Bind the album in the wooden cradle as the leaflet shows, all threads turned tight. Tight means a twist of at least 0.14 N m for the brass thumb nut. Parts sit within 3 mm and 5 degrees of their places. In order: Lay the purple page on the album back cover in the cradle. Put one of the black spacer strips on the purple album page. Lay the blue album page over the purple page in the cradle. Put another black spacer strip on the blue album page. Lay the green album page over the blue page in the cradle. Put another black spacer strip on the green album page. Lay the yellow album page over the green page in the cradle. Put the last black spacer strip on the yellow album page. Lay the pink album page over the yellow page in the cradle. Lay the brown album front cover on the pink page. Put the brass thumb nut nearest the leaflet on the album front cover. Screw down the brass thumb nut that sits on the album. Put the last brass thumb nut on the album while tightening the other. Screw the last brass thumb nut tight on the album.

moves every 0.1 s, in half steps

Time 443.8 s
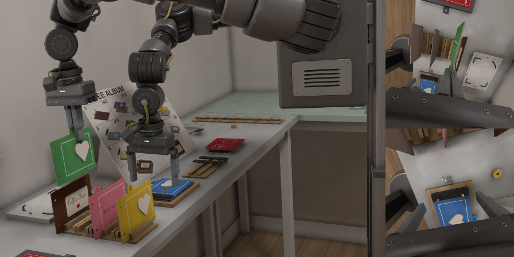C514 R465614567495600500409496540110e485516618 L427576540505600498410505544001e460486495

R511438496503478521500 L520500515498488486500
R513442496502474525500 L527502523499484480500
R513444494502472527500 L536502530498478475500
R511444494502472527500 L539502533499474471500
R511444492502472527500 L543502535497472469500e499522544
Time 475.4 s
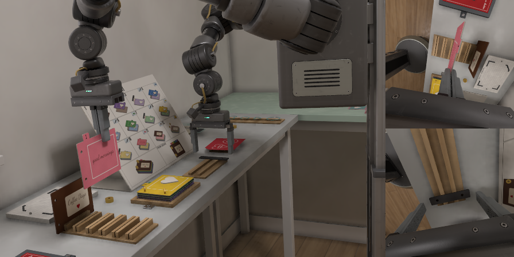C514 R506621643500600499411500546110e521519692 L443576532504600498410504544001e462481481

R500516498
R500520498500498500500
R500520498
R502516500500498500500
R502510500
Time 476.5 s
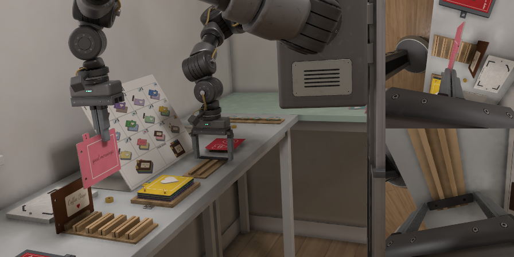C514 R506626643500600500410500545097e520523691 L443576532504600498410504544001e462481481

hold
hold
hold
R500492500500500500496
R500482498
R495470493
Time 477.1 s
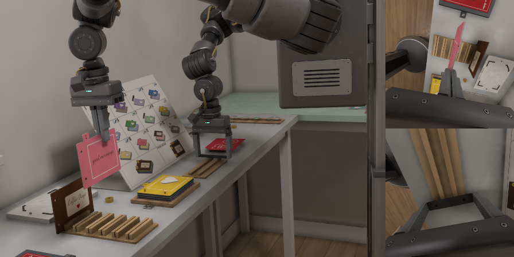C514 R506624642500600500410500545096e520522692 L443576532504600498410504544001e462481481

R490464484
R479462464
R469464444e447470451
R456474420e430478430
R447484404e423484414
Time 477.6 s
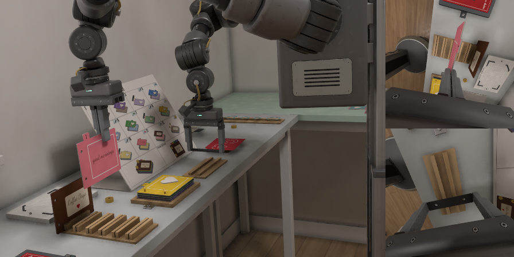C514 R499616630500600500410500545096e511515683 L443576532504600498410504544001e462480481

R444490396
R442490393
R442490393
R442490395
R442490395
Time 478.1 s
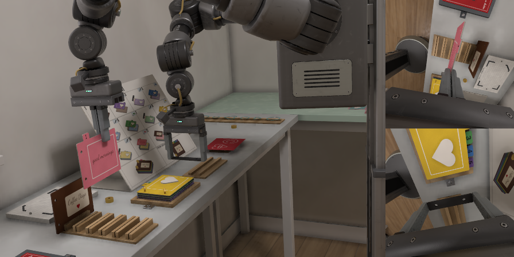C514 R485614605501600500410500545096e495515659 L443576532504600498410504544001e463481481

R440490395
R442492395e466498397
R442492395e473498392
R446498398e479502391
R449506403e484508396
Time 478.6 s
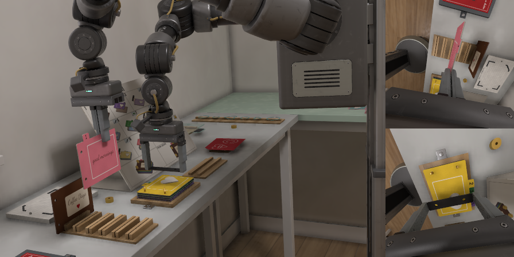C514 R471612579501600501410500544096e487515633 L443576532504600498410504544001e463481481

R456516420
R468524438
R480528462
R491526482
R497520495
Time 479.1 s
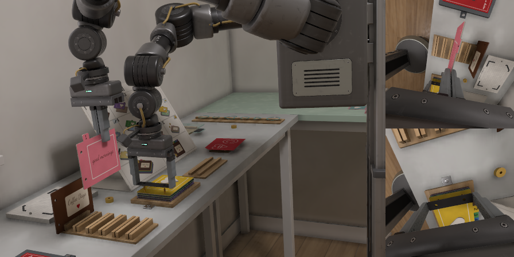C514 R465618568500600500410500545096e485520617 L443576532504600498410504544001e462480481

R500516500
R500510500
R500506500
hold
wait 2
R500500500
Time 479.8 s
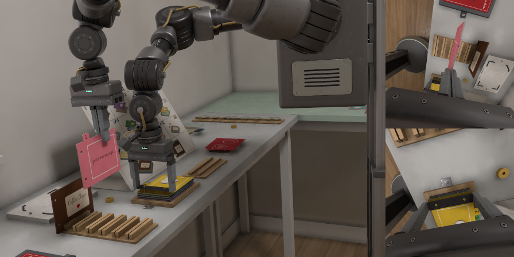C514 R465620568500600500410500544096e486521617 L443576532504600498410504544001e462480481

R500504500
R500506500
R502508500
R500506500
R500506500500500500514
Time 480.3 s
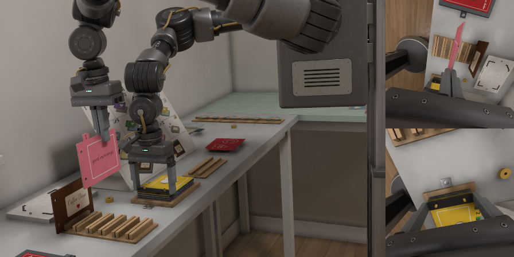C514 R465622568500600500410500544096e486522617 L443576532504600498410504544001e462480481

hold
R502502500
hold
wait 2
R500490500
R500480500
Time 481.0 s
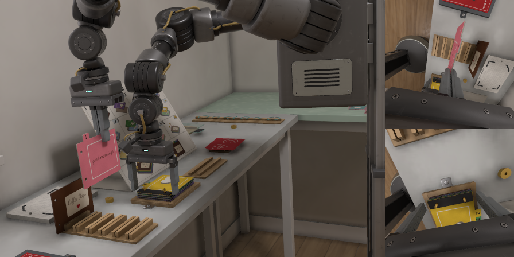C514 R465621568500600500410500544110e486522617 L443576532504600498410504544001e462480481

R502464500501496504500
R504452499501490508500
R507442497501484516500 L503500505498498498500
R509438495501478520500 L507500509499494494500
R513438494502474525500 L511500520498488486500
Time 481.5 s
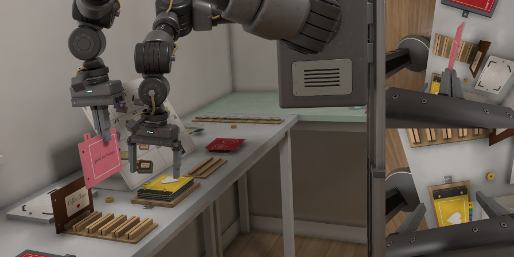C514 R466608567489599500406489533110e486513619 L444576533507600498409507542001e462481483

R513438494502470527500 L514500527499484482500
R513438492501468531500 L519502535498478475500
R513440494501468531500 L522502538499474471500
R513440492501470529500 L522502542499472467500
R513438492503470529500 L522502542499474467500
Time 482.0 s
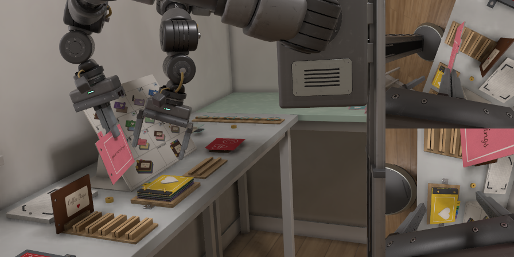C514 R469594565465594496407465509110e487500621 L448577542529596501407528523001e460486491

R514438490503470529500 L522502542497474469500
R516440490501468529500 L524500542497474469500
R516440490501468529500 L524500542497472469500
R515440492501470529500 L521500544499472469500
R510450489502472527500 L521500544499472469500
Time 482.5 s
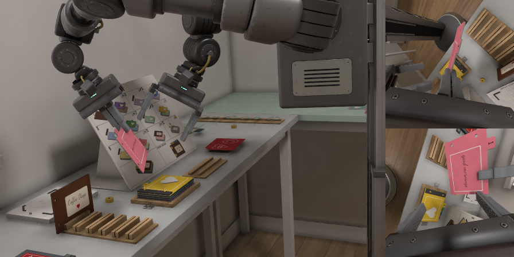C514 R473579563445582485419444485110e490488619 L454577553552585508415552502001e458494500

R504464488502476523500 L521500544499474467500
R494484489501484516500 L519500544497474467500e497530532
R489498492500490510500e501502496 L519500544497474469500e496528522
R487508494 L516498539498476473500e496528512
R490510496 L515498535500478476500e497532506
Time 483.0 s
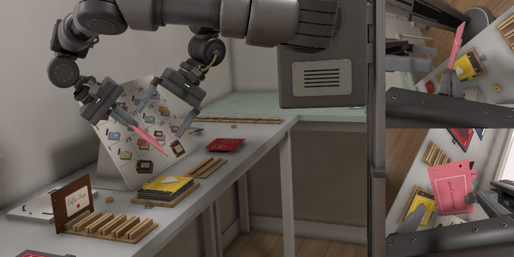C514 R471576561439577479427436476110e491486618 L458577563569570520432572484001e457502507

R494508497 L510498524499484482500
L508500515500490488500
L503498509
L501500504500498498500
hold
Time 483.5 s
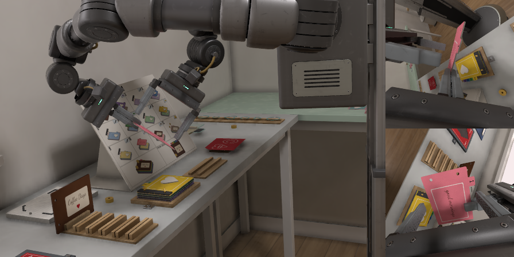C514 R471577561439577479427436476110e490487618 L459577566573564524439577480001e457506508

hold
hold
R498502500
R496506497
R492512497
R488518496
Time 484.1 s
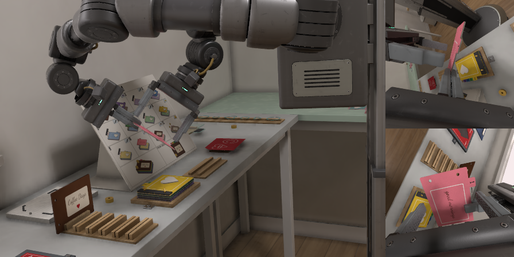C514 R470579560439577479427436476110e490489618 L459577566573564524439577480001e457506508

R486520498
R486518498
R490514498
R494510499
hold
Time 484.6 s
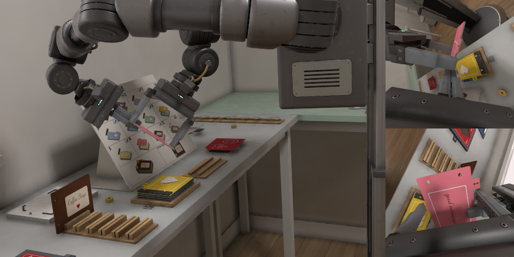C514 R467582560439577480427436476110e489493620 L459577566573564524439577480001e457506508

hold
hold
R500500500500500500486
hold
hold
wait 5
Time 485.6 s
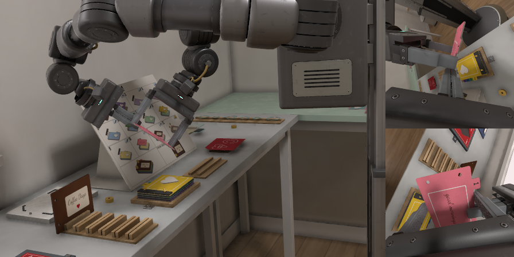C514 R467583560439577479427436476099e489494620 L459577566573564524439577480001e457506508

L500498498500500500523
hold
hold
hold
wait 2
L496496499
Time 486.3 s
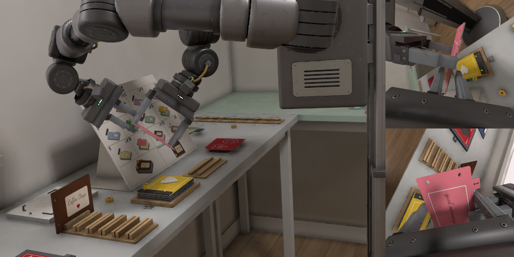C514 R467583560439577479427436476099e488494620 L459576566573564524439577480024e457506508

R502500500500502500500 L488490496
R502504502501504496500 L479484493500500502500
R501510506499506494500 L471480489499504506500
R502518512498512488500 L464484486500508510500
R503528519499518484500 L458492483501514516500
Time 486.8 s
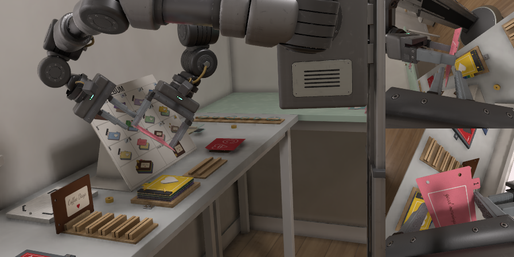C514 R467584561442579482424439479099e488494620 L454573563571567523436575481024e458501512

R502536525500524478500 L458504481502520523500
R504544527498528473500 L461512477501524529500
R504546527499530471500 L463518476501526531500
R506546527499530471500 L463520478503526533500
R506544527499528471500 L461520479503526533500
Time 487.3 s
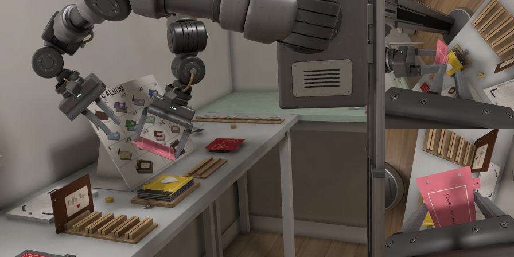C514 R468595567457590493410457499099e487501623 L444576558558581511419559497024e461494516

R506544527499530471500 L461518479503526533500
R506544527499530471500 L461518479501526533500
R506544527498530473500 L461520479501524533500e498494488
R506544527496528473500 L459518479503524533500e495498481
R504542525498528473500 L461518479503526531500e494500475
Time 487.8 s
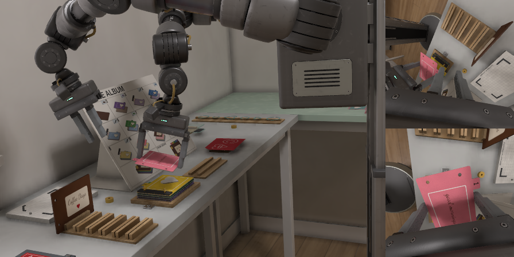C514 R469605574478598499405479523099e486509628 L434581553535593503408534516024e461492514

R504542525498528473500 L461518479501526531500e494500473
R507540521498526473500 L460518481501526533500e495500471
R505540519498522477500 L460518481503526533500e492502464
R504536515499516484500 L462520484503524531500e492506464
R501530508499510492500 L468526485502520525500e491514470
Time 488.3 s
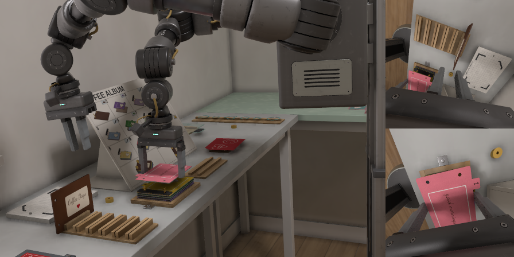C514 R470615579498600500409499542099e486518631 L425585549510600500408509537024e459492506

R501526504 L476536488501516518500e492522476
R500520500500502500500 L485542493500510512500e489538482
R502516500 L492544497501506508500e490538488
R500510500 L498538500
L500526500
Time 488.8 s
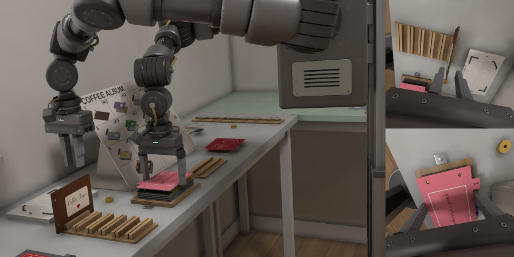C514 R470620579500600500410500544099e486522630 L421595547500600500411500545024e457499503

R500500500
hold
L502500500
hold
hold
R500502500 L500504500
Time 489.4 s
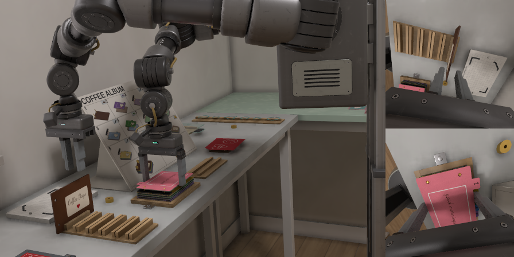C514 R470620579500600500410500544099e486522630 L421596547500600500411500545024e457500503

L500508500
R500506500 L500516500
R500506500 L500524500
R500506500 L502532500
R500504500500500500511 L500534500
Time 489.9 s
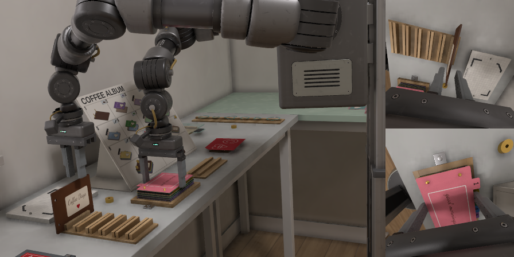C514 R470622579500600500410500544099e486523630 L421602547500600500411500545024e456503503

L500534500
L500530500
L502522500
L500514500
hold
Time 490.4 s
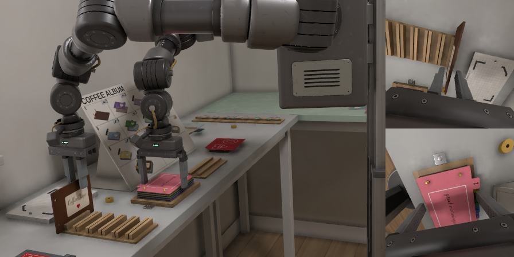C514 R470622579500600500410500544110e486523630 L421607547500600500411500545024e456508504

L500502500
hold
L500500500500500500476
hold
hold
hold
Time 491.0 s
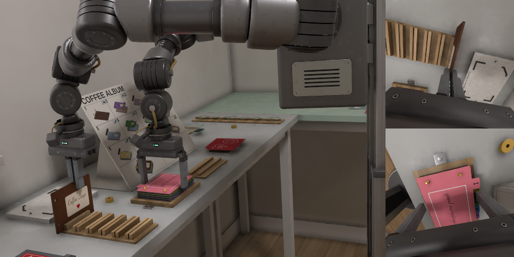C514 R470622579500600500410500544110e486523630 L421608547500600500411500545002e456508504

hold
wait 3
R500492500 L500492500
R502480498 L500482500
R503464496501496504500 L500460498
R503452492501490508500 L499440496500500500500
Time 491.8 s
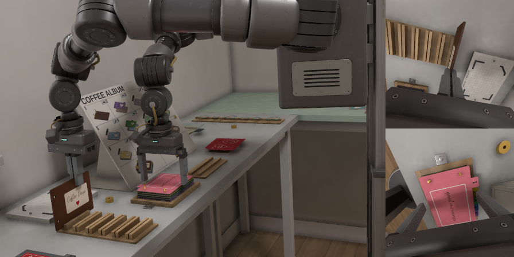C514 R471619579499600500410499543110e486520630 L421604547500600500411500545002e456506504

R502442488502484514500 L497416491
R505436485501478520500 L498402489e512430488
R506436479502472527500 L502398490499496496500e515428494
R506438477501470529500 L507406493499494492500
R506440477503470529500 L518430503498488486500
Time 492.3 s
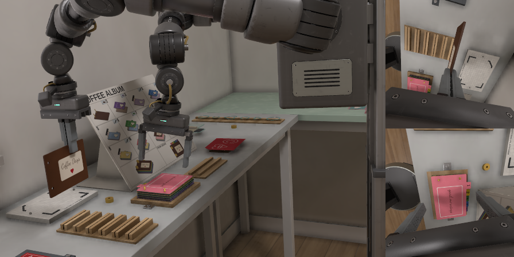C514 R471604575481598499405482525110e487508629 L421582545502600500410502543002e458491501

R504440476503470529500e506442479 L528458513497484479500
R504440476501470529500 L539482523498478473500
R504440474501468529500 L546494528497476469500
R506438475501468529500 L552502531497474467500
R506438473503470531500 L554502531497472467500e503514541
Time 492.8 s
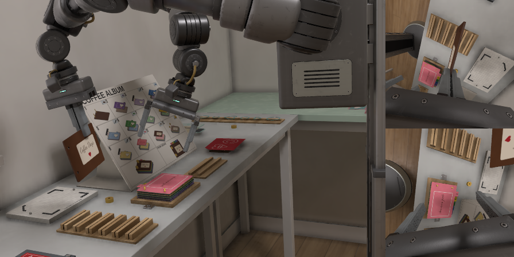C514 R473589569459591493409458500110e488495624 L430577550524597500406523526002e460492509

R508438475501470531500 L552502531497472467500e504512535
R506440473501470529500 L550500530497472467500e505510531
R502450474502472525500 L552500531500472465500e502518527
R498466477503478521500 L549500532499474467500e499520516
R491484482501484516500 L549500532499474467500e497522508
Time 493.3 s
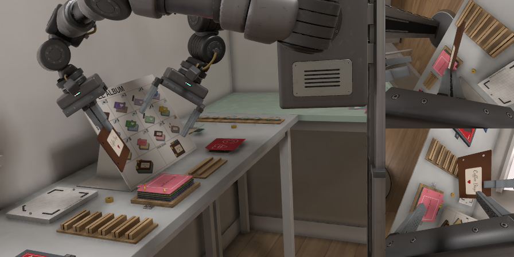C514 R474576563442580482423439479110e491486619 L443577558549587508413549504002e460495516

R486498486500490510500 L549500532497474467500e495526505
R485508490 L549498532498472465500e490532496
R488510496500498502500 L547498532497474467500e489532490
R494508499 L544498529499476469500e487532480
L539498525498480473500e489528478
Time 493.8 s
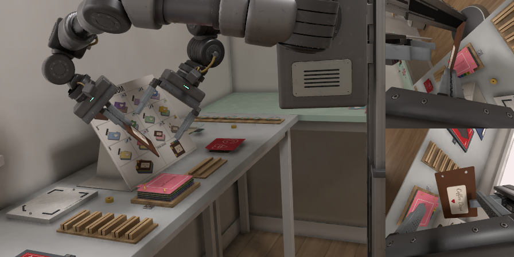C514 R471577561439577479427436475110e490489619 L454577566568571519430570485002e459502515

L527498519499484482500e493524481
L518500511500490488500e495516483
L507498505501494494500
hold
hold
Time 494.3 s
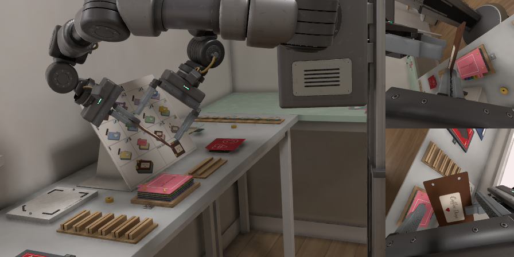C514 R471577561439577479427436476110e490489619 L458576568573564525439577480002e457506511

L500500500
hold
R500500500
R498504500
R494508497
R488514496
R487516496
